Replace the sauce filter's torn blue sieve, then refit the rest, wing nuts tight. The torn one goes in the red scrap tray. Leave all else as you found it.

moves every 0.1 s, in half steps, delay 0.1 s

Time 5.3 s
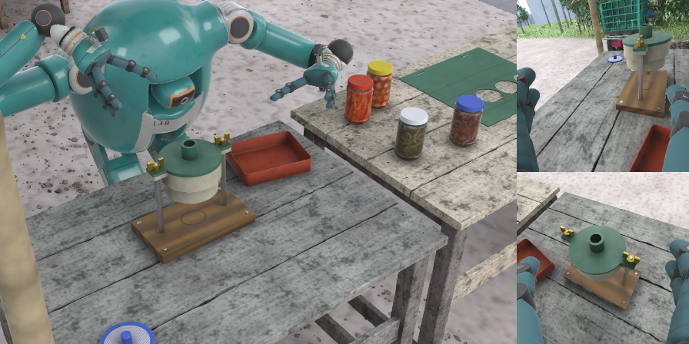C536 R431690587577554467460501408126t500425646i512574647m488574647e332706587 L527719630454510412415522547126t500575645i512426647m488426647e546750746

hold
R500492500 L500492500
R499476502498500499500e499480502 L500476500498500499500e497490492
R498460504e498464504 L499458502e492480488
R499452502e495454506 L499450502e492470490
R500458500e495456506 L500458500e493468492
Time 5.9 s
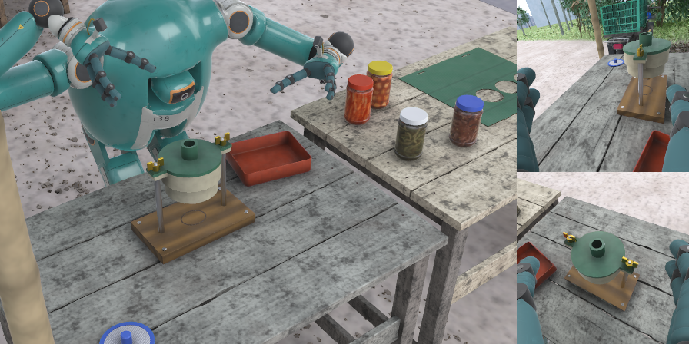C536 R431683588578554467460501408126t500425646i512574647m488574647e332701587 L527712630454509412415522547126t500575645i512426647m488426647e546748744

R501470498e494464508 L501472498e487472494
R502490496502500501500e495482506 L501492498502500501500e486486498
L501504498e491498500
Le498504499
R500500500
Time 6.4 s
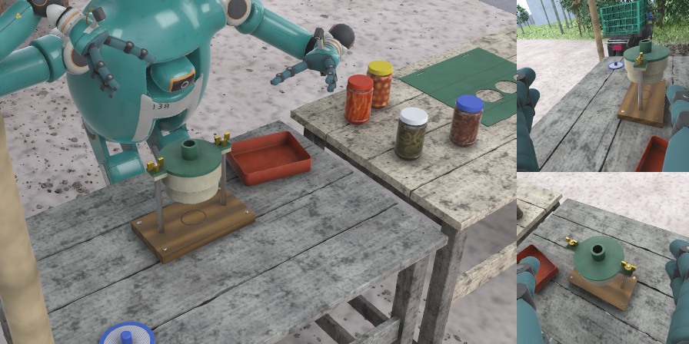C536 R431678587577554467460501408126t500425646i512574647m488574647e331694589 L527707630454510412415521547126t500575645i512426647m488426647e543742743

hold
Rt500502500i500498500m500498500 Lt500497500i500503500m500503500
R504502502504500506500t500511500i500489500m500489500 L490496498511500500500t500489500i500511500m500511500
R510508502508502512500t500512500i500488500m500488500 L481494494525498503500t500488500i500512500m500512500
R514510502510502516500t500510499i500489499m500489499 L476490489533496504500t500490500i500511500m500511500
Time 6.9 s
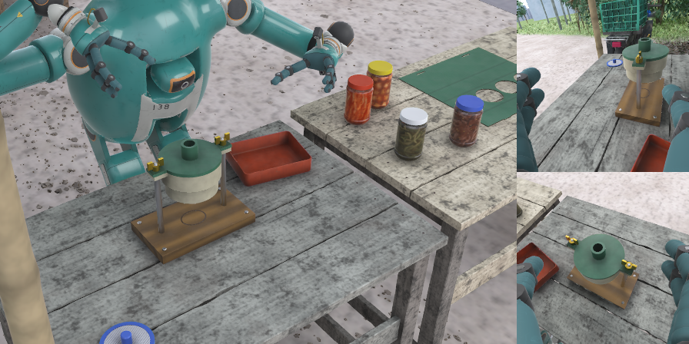C536 R432679587575557468460502408117t500432646i512566647m488566647e331692589 L525707630454515413414518548118t500568646i512433647m488433647e544741743

R514512502510502516500t500507499i500490499m500490499 L474490488535494505500t500492500i500511500m500511500
R516512503511502518500t500506500i500489500m500489500 L472490489538494504500t500494500i500511500m500511500
R516514503511504518500t500506500i500488500m500488500 L472492489538492504500t500494500i500511500m500511500
R516514503511504518500t500506500i500488500m500488500 L472492489538492504500t500494500i500511500m500511500
R516514503511502518500t500508500i500488500m500488500 L472492489536490503500t500493500i500511500m500511500
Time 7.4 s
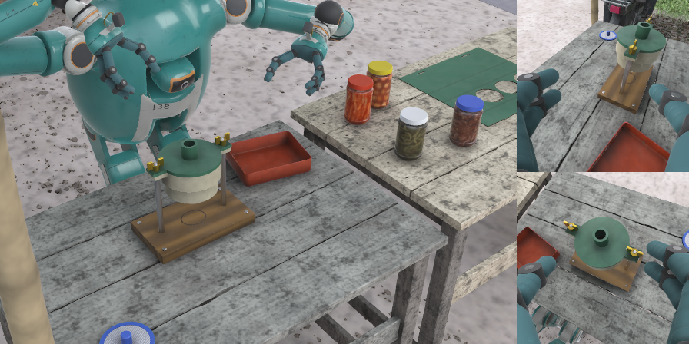C536 R436683588564572472457504410088t500444646i512549647m488549647e332675592 L518705626458541419411498546089t500556646i512450647m488450647e555719739

R516514503511502518500t500508500i500488500m500488500 L473490488537488501500t500492500i500511500m500511500
R516514503511504518500t500509500i500488500m500488500 L473490488537488501500t500492500i500512500m500512500
R516512503511504520500t500509500i500488500m500488500 L473490488535486500500t500491500i500512500m500512500
R516514503511502520500t500509500i500488500m500488500 L473490488535486500500t500491500i500512500m500512500
R516514503511502518500t500509500i500495500m500495500 L471490487535486500500t500491500i500511500m500511500
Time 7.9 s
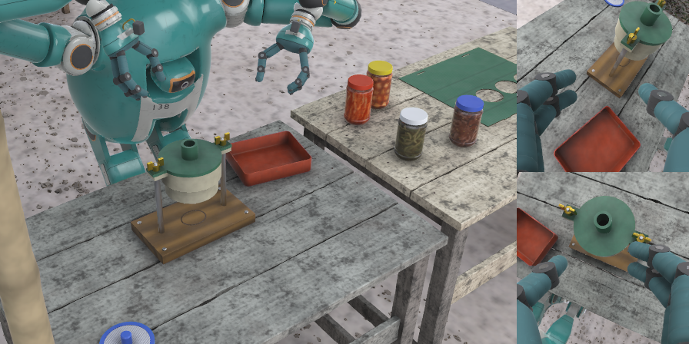C536 R440687589548585479453505412058t500456646i512532647m488532647e338655598 L511703623465566433407483532060t500544646i512467647m488467647e560702723

R516514503511504518500t500512500i500495500m500495500 L471490487534484498500t500489500i500506500m500506500
R516514503511504520500t500512500i500496500m500496500 L471492487532482497500t500488500i500504500m500504500
R518514504511504520500i500499500m500499500 L471490487532482497500t500488500
R518514504511504518500t500506499i500493499m500493499e553468504 L471490487533482495500t500494498i500506498m500506498
R516514503510504518500t500502500i500499500m500499500e552482493 L471492487531482494500t500497500i500501500m500501500
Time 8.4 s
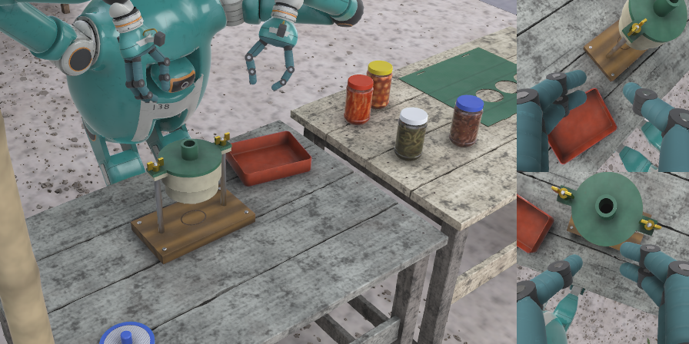C536 R444691591530595487449504414037t500471646i512525647m488525647e351640604 L503701620475585453403477510035t500528646i512476647m488476647e558690701

R514516502509504519500t500506499i500496499m500496499e553488489 L471492487531480494500t500498500i500499500m500499500
R516516503509504519500t500514496i500492497m500492497e556490488 L471492487532478492500
R516518503509504519500t500501500i500502500m500502500e555494485 L471492487530480492500e459448440
R516520503509504519500i500504501m500504501e553500484 L471492487528480491500e459434455
R514526502510504518500e549504485 L473496486528478491500e454428462
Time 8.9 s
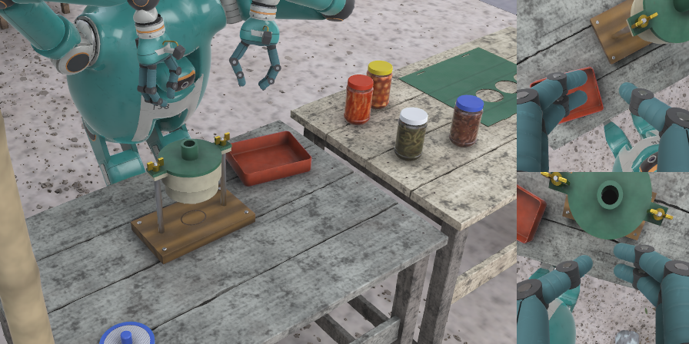C536 R448695591513599494446502416020t500481643i512519645m488519645e365637601 L496700617486596474402483488032t500525646i512476647m488476647e549678682

R513530501509504515500e542516475 L472498485527478488500e449430462
R509530500504502511500e528524471 L473506488525480487500e448444464
R506530501503502508500e519526471 L474520488523482488500e454460466
R504528502e510522478 L484532493514488493500e471476481
R502524501e502516486 L495536498505494498500e492486499
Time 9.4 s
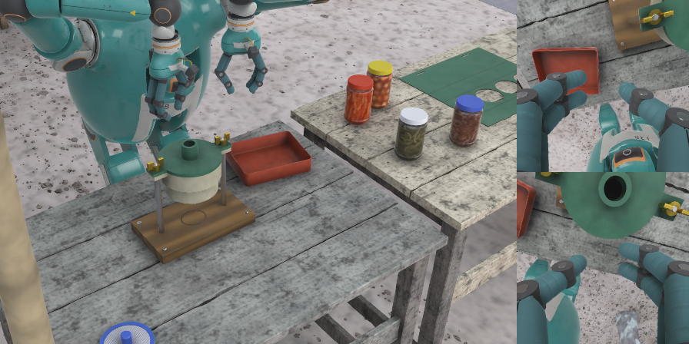C536 R451704592500600500443500418032t500475645i512524646m488524646e376641595 L489702614500600499406500465032t500525646i512476647m488476647e536662671

R500516500e498510490 L502528501e501496507
L502510501
R500500500
hold
R500500500
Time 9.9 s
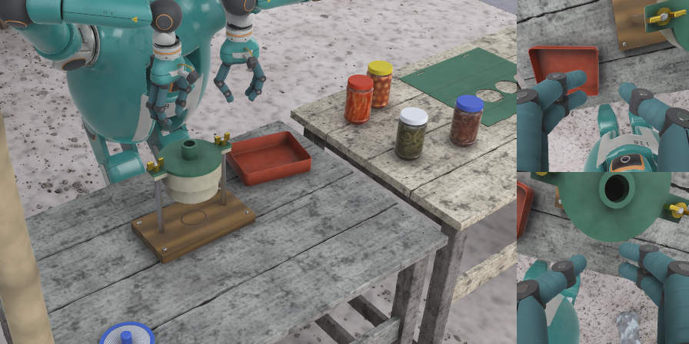C536 R451707592500600500443500418032t500475645i512524646m488524646e376643593 L489707614500600500407500464032t500525646i512476647m488476647e535660671

hold
R497498497
R493494492498502499500
R490492489496504498500
R485488484496506498500e483494508
R482486481496508498500e480492511
R479482478495510498500e475494511
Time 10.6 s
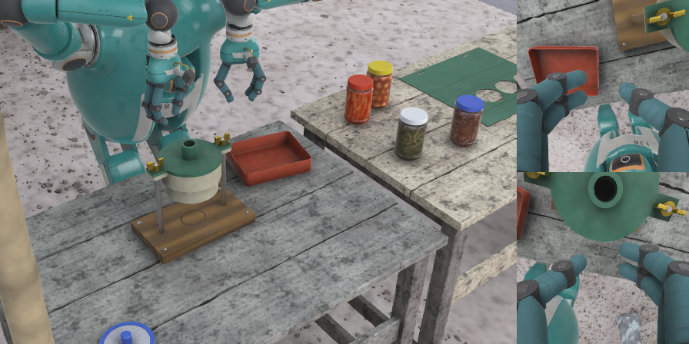C536 R448705590501600498441499420032t500475645i512524646m488524646e373643593 L489707614500600500407500464032t500525646i512476647m488476647e535660671

R475482473495512498500e471494511
R469480471495512496500e466496511
R465476471494514495500e462496511
R463476470494514495500e459498512
R461478469494516495500e458500514
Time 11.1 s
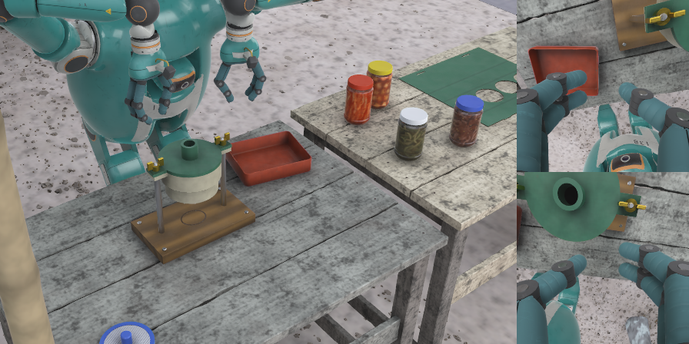C536 R441700582504600493432498427032t500475645i512524646m488524646e365642596 L489707614500600500407500464032t500525646i512476647m488476647e535660671

R457480469496516494500e455506513
R452480470497516492500e451510511
R452482470498516490500e451514511
R453484472500518491500e452518509
R454488475501516492500e455522506
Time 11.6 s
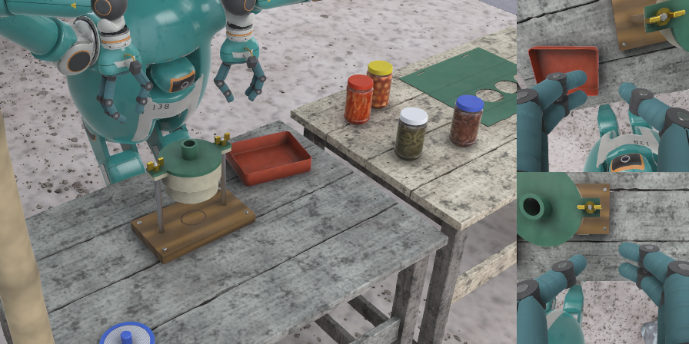C536 R430694573510599489422501438032t500475645i512524646m488524646e352644599 L489707614500600500407500464032t500525646i512476647m488476647e535660671

R455494478502516490500e454526505
R459500479505514489500e455532502
R464504482505512489500e460536497
R470510484507510490500e465538495
R476514489509508489500e469542490
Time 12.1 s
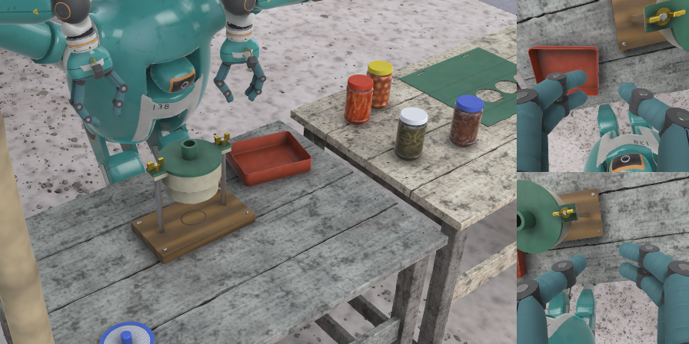C536 R418693567519598490414512450032t500475645i512524646m488524646e339652600 L489707614500600500407500464032t500525646i512476647m488476647e535660671

R484518493509506489500e475546487 L500500500
R494522495511504490500e482548481
R501524498513500491500e490546478
R510524502512498492500e498544475
R519526506510494493500e506544472
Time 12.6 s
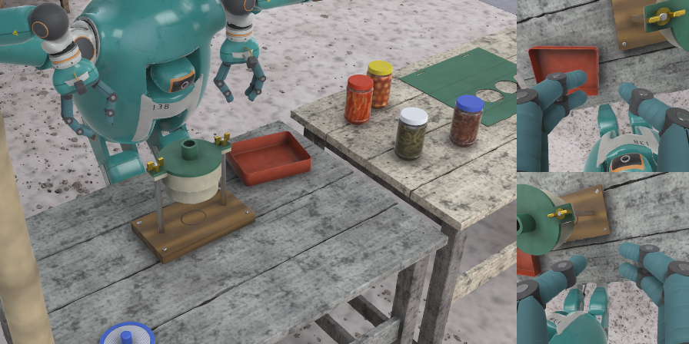C536 R415698565529596499414525455032t500475645i512524646m488524646e334665595 L489707614500600500407500464032t500525646i512476647m488476647e535660671

R526526510511492496500e513542466
R534520513511490496500e521538463
R542520519510486498500e531532461
R544520520508486501500e534528463
R545514522506486501500e540520465
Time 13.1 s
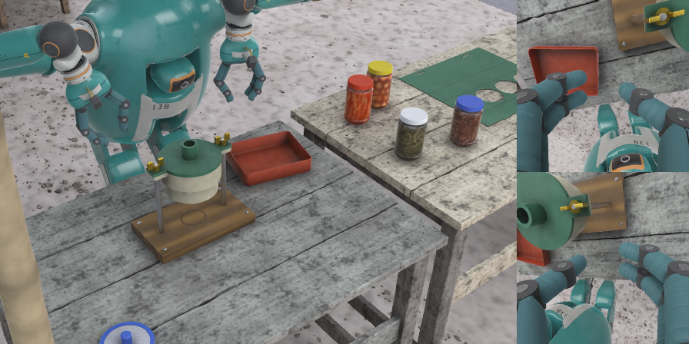C536 R423704569532594511419533451032t500475645i512524646m488524646e338675586 L489707614500600500407500464032t500525646i512476647m488476647e535660671

R547512528504484502500e543510469
R546508530500482504500e546502470
R546506530499482506500e553498471
R542504528499484506500e548496476
R539502531497484507500e548488480
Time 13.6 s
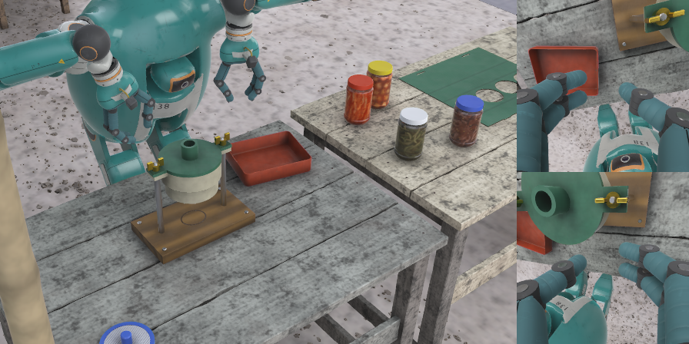C536 R434707576527595518426532441032t500475645i512524646m488524646e351678578 L489707614500600500407500464032t500525646i512476647m488476647e535660671

R537498530494484508500e547480484
R533500528493484510500e548478486
R530498527491486509500e546476490
R526498525491488509500e543476493
R522494523491488509500e539474496
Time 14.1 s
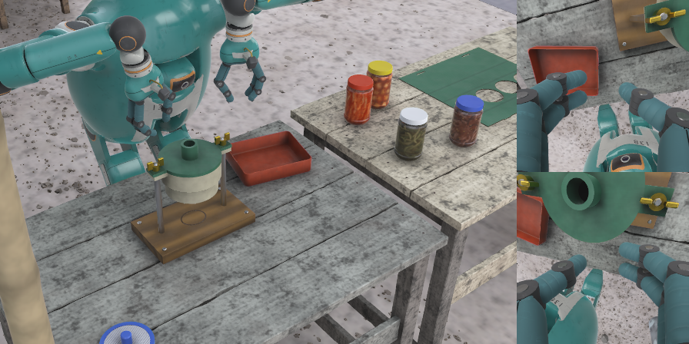C536 R444707584515598516434522428032t500475645i512524646m488524646e364673573 L489707614500600500407500464032t500525646i512476647m488476647e535660671

R519496522491488509500e538470499
R516496518490490508500e534470502
R513496515490492508500e530474502
R509496513490494507500e524476504
R508494510491494505500e522478505
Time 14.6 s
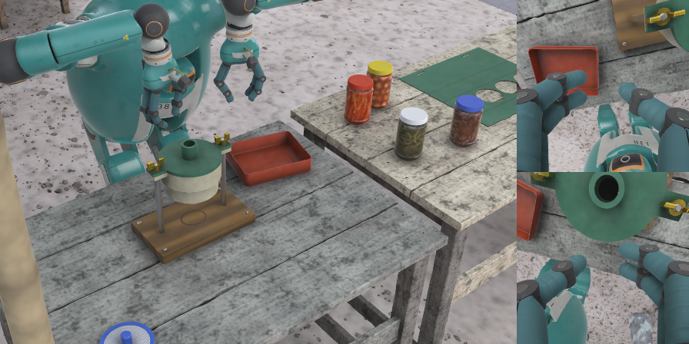C536 R449706590506600508440510421032t500475645i512524646m488524646e374666573 L489707614500600500407500464032t500525646i512476647m488476647e535660671

R507496508493496506500e518482504
R506496507493496506500e518484504
R504496506e509486504
R503500503497498503500
hold
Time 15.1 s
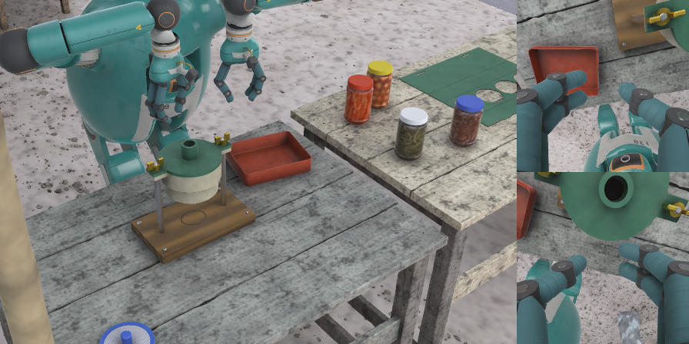C536 R450705592501600501443502418032t500475645i512524646m488524646e378661575 L489707614500600500407500464032t500525646i512476647m488476647e535660671

R502500501
hold
hold
hold
B501498501
B502493504
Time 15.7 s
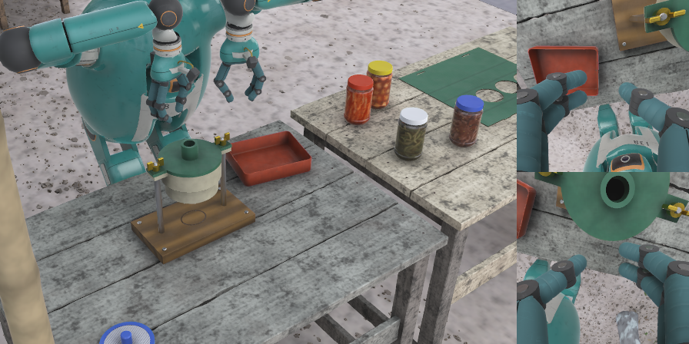C536 R451705592500600500443500418032t500475645i512524646m488524646e379660575 L489707614500600500407500464032t500525646i512476647m488476647e535660671

B504486507
B505479510
B507474513
B508470515
B509467517
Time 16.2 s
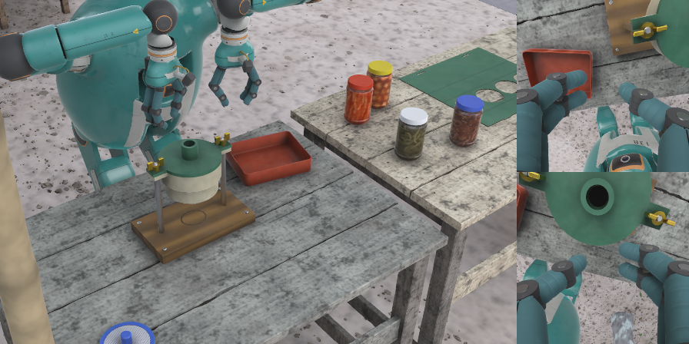C536 R448705585500600500446500416032t500475645i512524646m488524646e378660567 L485707608500600500408500461032t500525646i512476647m488476647e530660668

B510466518
B510466517
B509467516
B508470515
B507475513
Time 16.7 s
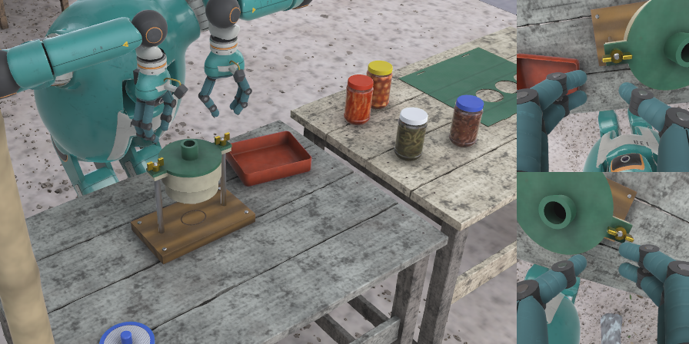C536 R445705571500600500452500413032t500475645i512524646m488524646e376660549 L480707597500600500411500455032t500525646i512476647m488476647e521660659

B506480510
B504486507
B502493504
hold
hold
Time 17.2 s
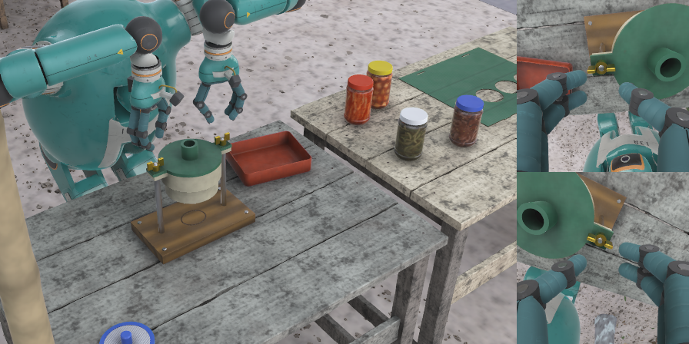C536 R443705565500600500454500411032t500475645i512524646m488524646e375660539 L478707592500600500412500452032t500525646i512476647m488476647e517660655

hold
hold
hold
R502514490 L513512499
R505528480 L527522499
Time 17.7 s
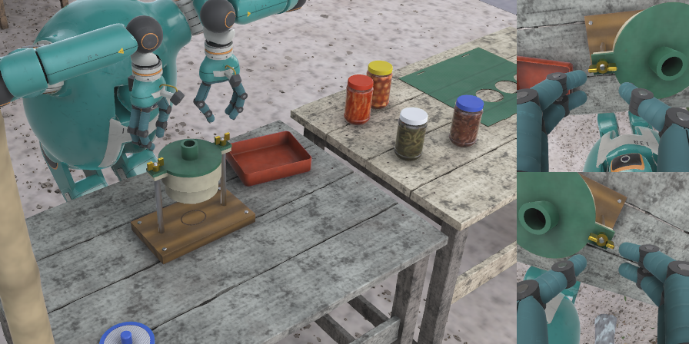C536 R444705565500600500454500411032t500475645i512524646m488524646e375660539 L479707592500600500412500452032t500525646i512476647m488476647e517660655

R505536474 L536530499
R507540470 L538534498
R506540472 L537536497
R505540478 L531536499
R503538488 L518534499
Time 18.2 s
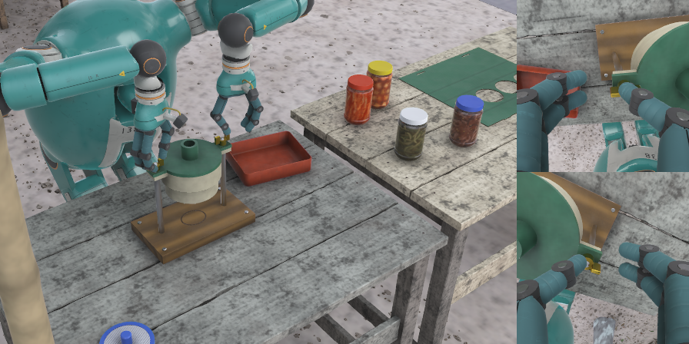C536 R445715558500600500454500411032t500475645i512524646m488524646e374665537 L488716592500600500412500452032t500525646i512476647m488476647e521665658

R501532498 L507532503
R502518516 L503520517500506500500
R503506532 L504506530500510500500
R496500538 L495500535500512500500
R483498534 L482498531500512500500
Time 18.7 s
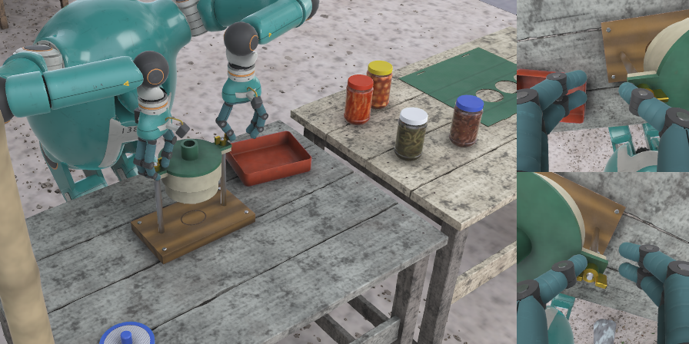C536 R446721561500600500454500411031t500475645i512524646m488524646e375667537 L490721596500600500410500456032t500525646i512476647m488476647e524669661

R470498524 L467500520500512500500
R463498514 L459498508500512500500t500501500
R461500498 L459500493500512500500
R464500484 L467500476500512500500
R473500472 L479500464500512500500t500503500e480498467
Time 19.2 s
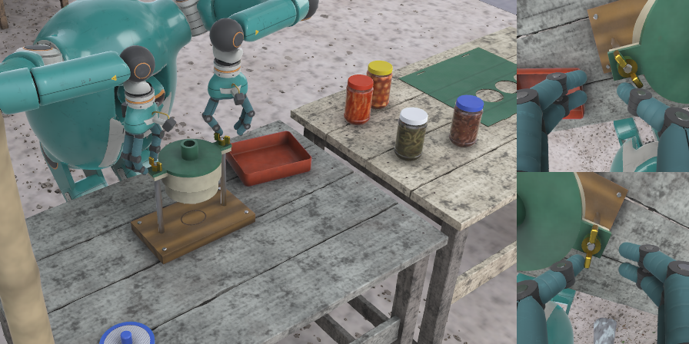C536 R438721565500600500454500411034t500473646i512524646m488524646e370667537 L482721598500600500406500467030t500523645i512476647m488476647e523668660

R483500464t500502500 L490500458500512500500t500503500e479496469
R498500462t500503500 L508500458500512500500t500503500
R512502464t500504500 L522500462500512500500
R527502470 L534500474500510500500
R535500481t500503499 L541500488500512500500t500499500
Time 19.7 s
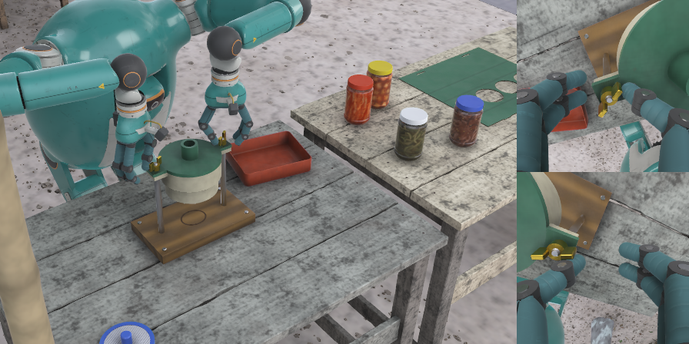C536 R436721556500600500454500411033t500474646i512524646m488524646e364668537 L482721588500600500402500478035t500528645i512476647m488476647e519669653

R539500496e538494499 L542500504500512500500
R538500508 L536500518500512500500t500497500
R531498523 L524500530498512499500t500496500
R523498532t500498501 L510500535498512499500t500495500
R509500539t500497501 L494500537500512500500
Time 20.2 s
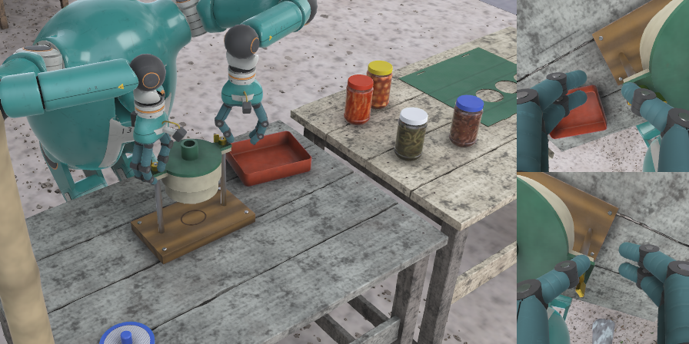C536 R445721556500600500454500411028t500478645i512524646m488524646e373667537 L491721590500600500401500488035t500528646i512476647m488476647e523670658

R495500540t500496501 L480500535502512501500t500497500
R481500533t500496501 L468500523502512501500
R470500524t500496501 L459500508500512500500t500501500
R462500511 L458500490500512500500e482492477
R461500498 L464500477500512500500t500504500
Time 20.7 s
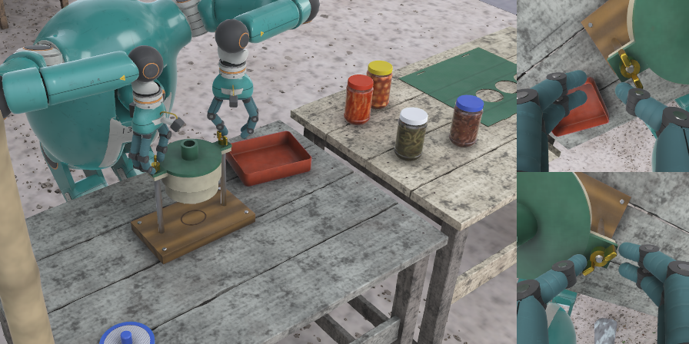C536 R442721566500600500454500411033t500474646i512524646m488524646e374666537 L484721597500600500400500500028t500521645i512476647m488476647e524670660

R464500484 L474500464500512500500
R471500472 L488500457500512500500t500504500
R486500463t500503499 L506498457500512500500t500503500
R498500460 L520500461500512500500t500502500
R514500465t500504499 L532500473500510500500
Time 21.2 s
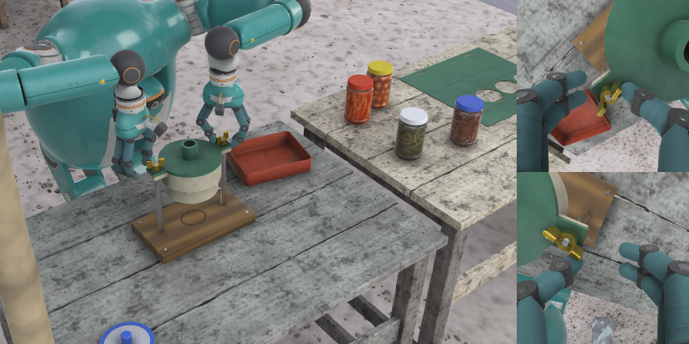C536 R435721560500600500454500411035t500471646i512524646m488524646e364667537 L481721587500600500401500512034t500527645i512476647m488476647e519670652

R526500472t500504499 L539500487500510500500t500499500
R534500483t500504499 L540500503498512499500t500497500
R540500494t500503499 L536502518498512499500t500496500
R539500511 L524500530500512500500
R533500524 L512500536500512500500t500496499
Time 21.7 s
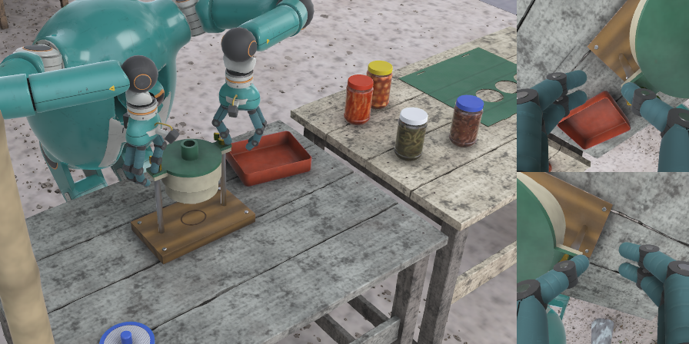C536 R442721555500600500454500411029t500478644i512524646m488524646e369668536 L490721587500600500403500522034t500527646i512476647m488476647e521672654

R521500531t500498501 L494500537500512500500
R508500536t500497501e518490504 L480500535500512500500t500499500
R492500538t500496501 L466500522502512501500
R480500535t500496501 L459500508502512501500t500502501e492490490
R470500524t500496501 L458500492500514500500t500503501
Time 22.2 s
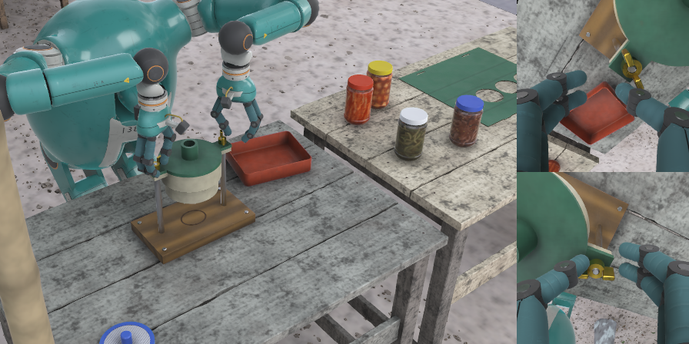C536 R445720564500600500454500411030t500477645i512524646m488524646e375667537 L486721595500600500406500533029t500522645i512476647m488476647e524672659

R462500511t500496501 L462500478500512500500t500504501
R462498496t500498501 L474500466500512500500t500504501
R465500484 L488500457500512500500
R473500472t500502500 L505500456500512500500t500502500
R484500462 L519500463498510499500
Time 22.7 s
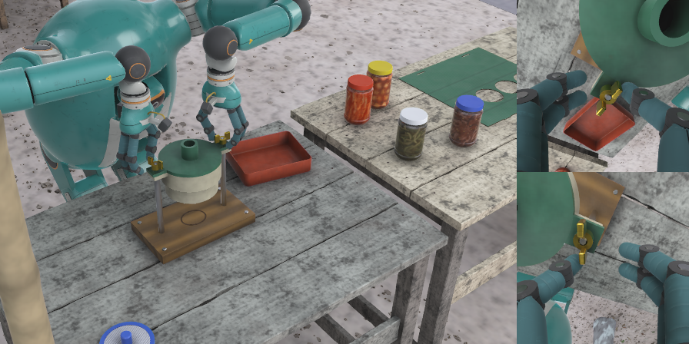C536 R436720564500600500454500411036t500471647i512524646m488524646e367667537 L479721587499600500410499544034t500527646i512476647m488476647e519671651

R500500461t500504499 L531500475498510499500t500499499
R514500465t500505499 L539500487500512500500t500497499
R526500472t500506499 L539500502500512500500t500496499
R535500481t500505499 L534500517500512500500
R539500496e536494499 L522500530500512500500t500499500
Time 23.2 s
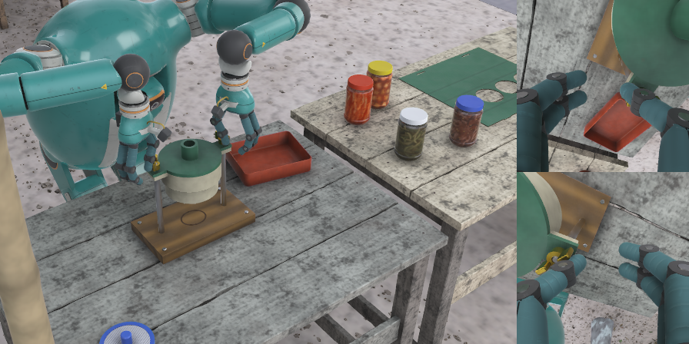C536 R438720555500600500454500411031t500475646i512524646m488524646e365668537 L488720584500600500415500553033t500526645i512476647m488476647e518673650

R537500510t500500499 L509500535500512500500
R529500524t500498500 L492498536500512500500
R518500532 L479500532500512500500
R506498536 L467500520500512500500
R494500537 L461500509500512500500
